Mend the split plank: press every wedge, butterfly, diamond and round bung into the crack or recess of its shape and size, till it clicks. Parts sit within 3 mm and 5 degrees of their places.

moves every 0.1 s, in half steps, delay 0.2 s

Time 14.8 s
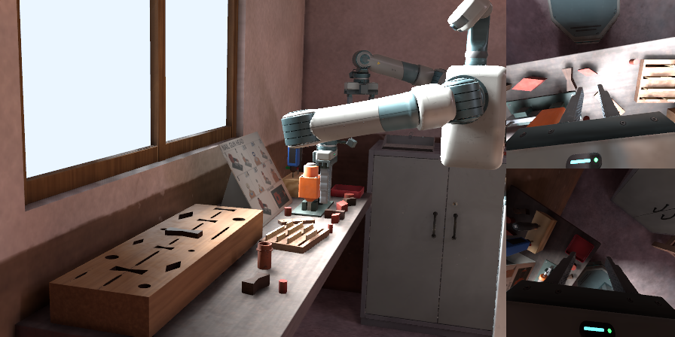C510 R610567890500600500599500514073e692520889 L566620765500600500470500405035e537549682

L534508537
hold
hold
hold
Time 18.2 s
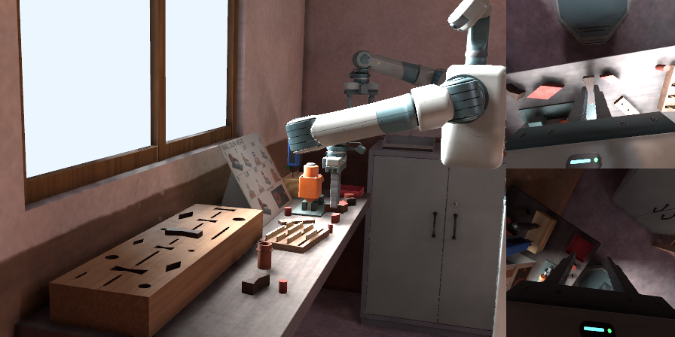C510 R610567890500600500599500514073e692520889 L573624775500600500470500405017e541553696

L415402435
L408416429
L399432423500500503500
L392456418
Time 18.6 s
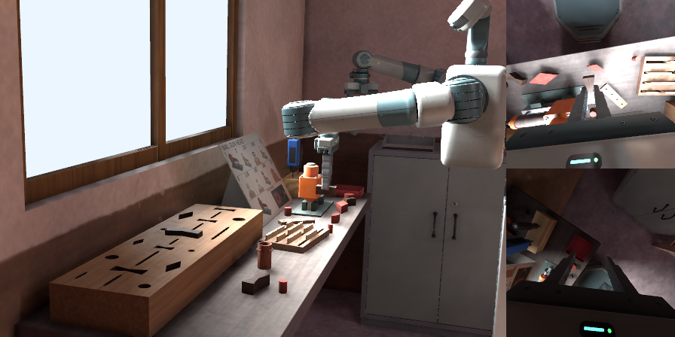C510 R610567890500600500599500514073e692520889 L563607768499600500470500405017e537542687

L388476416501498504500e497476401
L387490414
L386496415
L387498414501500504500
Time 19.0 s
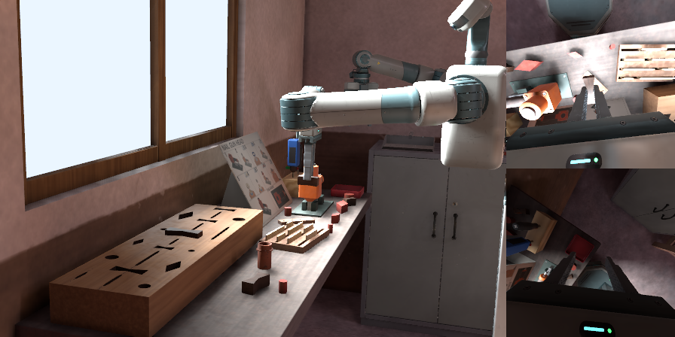C510 R610567890500600500599500514073e693520889 L546598756498600501470500405017e535536671

L385498414
L386500412501500504500
L386500412501500504500
L386500412e512492442
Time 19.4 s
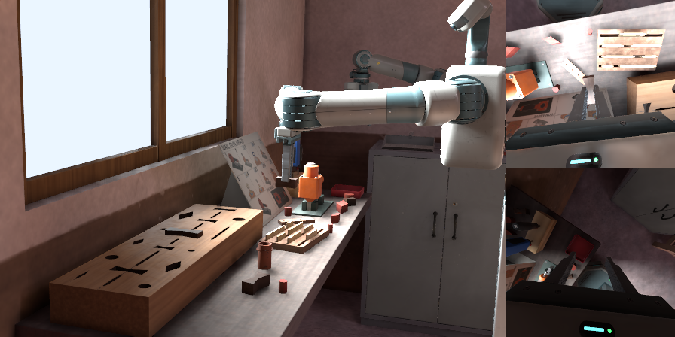C510 R610567890500600500599500514073e693520889 L528598743497600501470500405017e536534657

L386498415501498504500
L386498415501498504500
L387500414
L388510416501500504500
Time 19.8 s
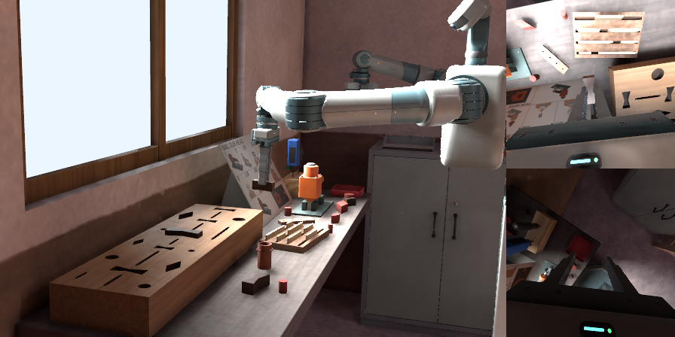C510 R610567890500600500599500514073e693520889 L509598730495600502470500405017e537534647

L396522420501500504500
L414538434
L437548452
L463544470
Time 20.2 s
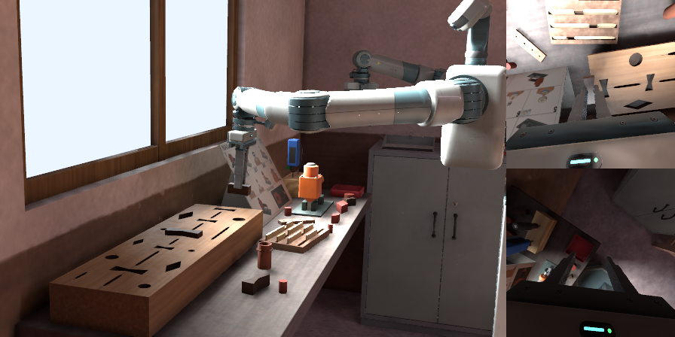C510 R610567890500600500599500514073e693520889 L491600717494600502471500404016e539534642

L484534485500500503500e499512506
L495520494
hold
hold
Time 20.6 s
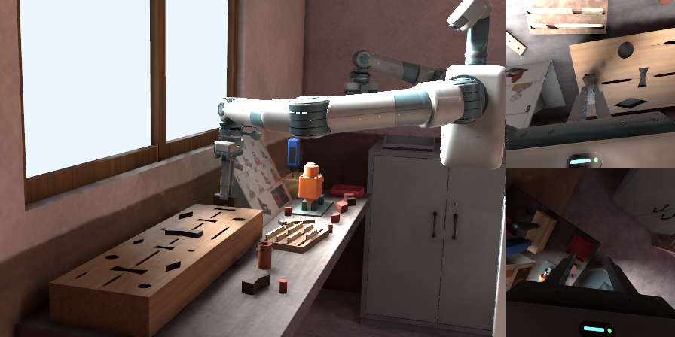C510 R610567889500600500599500514073e693520889 L483607711493600502471500404016e539537641

hold
hold
L502502499
L502508499
L504512499501498502500
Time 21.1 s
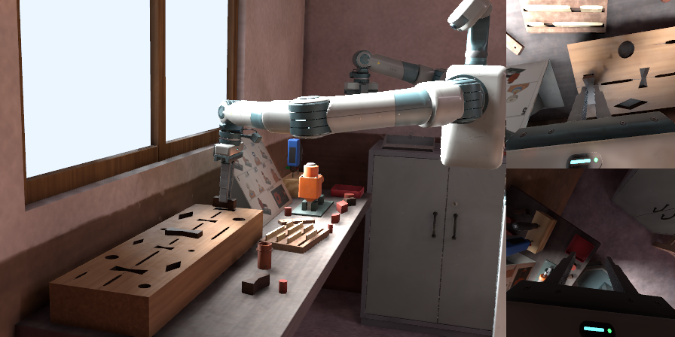C510 R610567890500600500599500514073e693520889 L482608711493600502471500404016e539537641

L506512498500498500500
L505510496498498494500
L502510499497500485500
L500514500497500485500
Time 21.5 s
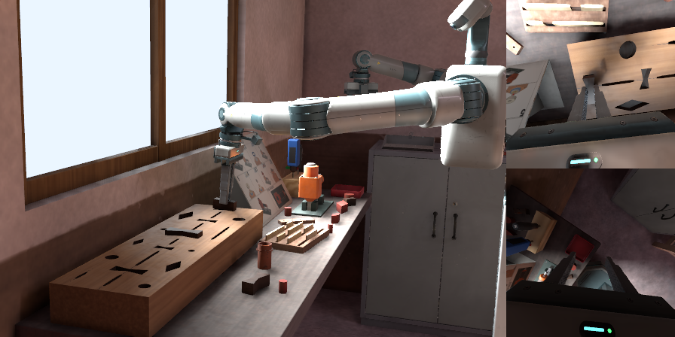C510 R610567890500600500599500514073e693520889 L483610711492600502471500404016e539538641

L500518500
L500522500
L502524499
L502526499500500500500
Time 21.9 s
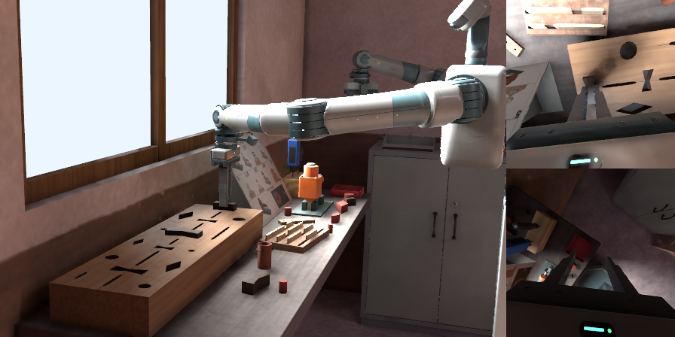C510 R610567890500600500599500514073e693520889 L483612711499600500471500404016e538539645

L502530499
L502536499
hold
L500518497
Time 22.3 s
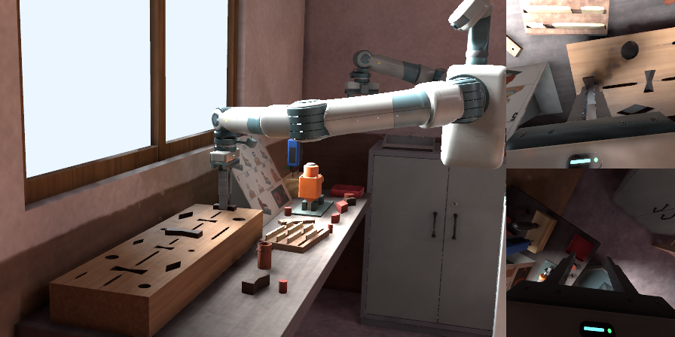C510 R610566889500600500599500514073e693520889 L483614711500600500471500404016e538540646

L500500497
L500496497
hold
hold
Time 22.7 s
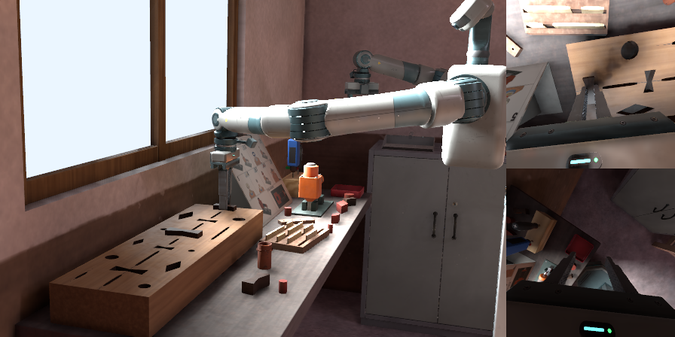C510 R610567889500600500599500514073e692520889 L483614711500600500471500404016e538540647

hold
hold
hold
L502496499500500500510
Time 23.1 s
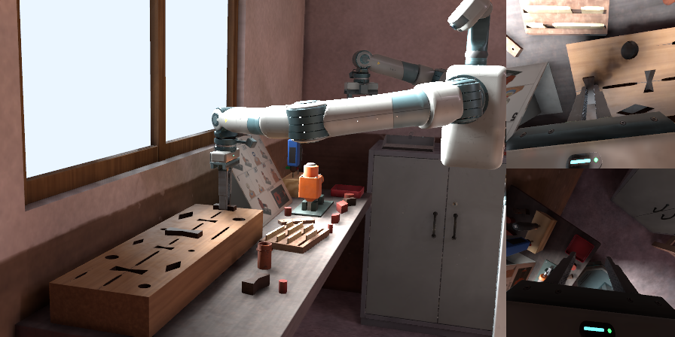C510 R610567890500600500599500514073e693520889 L483614711500600500471500404016e538540646

hold
hold
hold
L502490499
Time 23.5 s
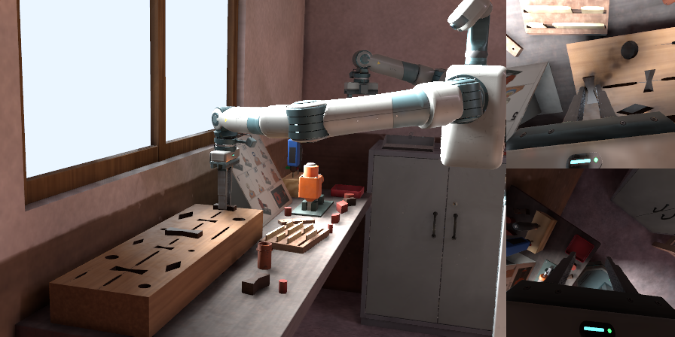C510 R610567890500600500599500514073e693520889 L482613711500600500471500404026e538540646

L502474499
L506448505e495472506
L517420513500496500500e495458504
L532400531500492500509e494452509
L552390551500488500500e493452518
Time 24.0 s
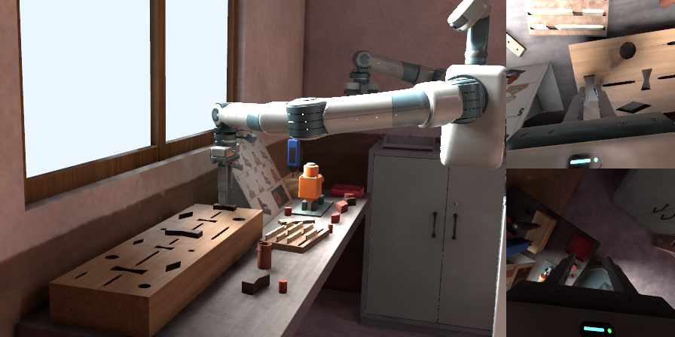C510 R610567889500600500599500514073e693520889 L483609712500600500471500404026e538539646

L569394571500486500500e491454529
L583404583500482500500e488456538
L590422593502480499500
L599448598502478499500
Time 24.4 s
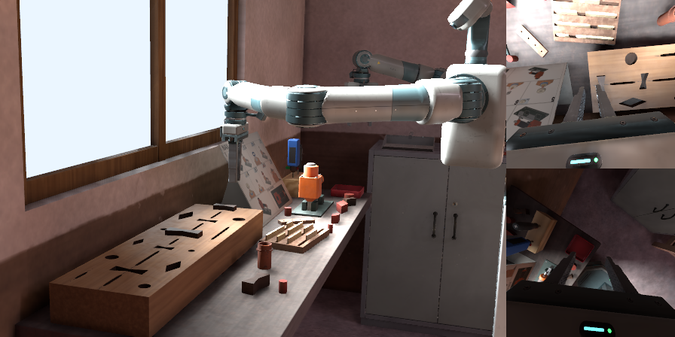C510 R610567889500600500599500514073e693519889 L491592720499600500478500403035e537531647

L603472603500478497500
L605488606500478497500
L605496606500476497500e490500582
L606498608500476500500e493498585
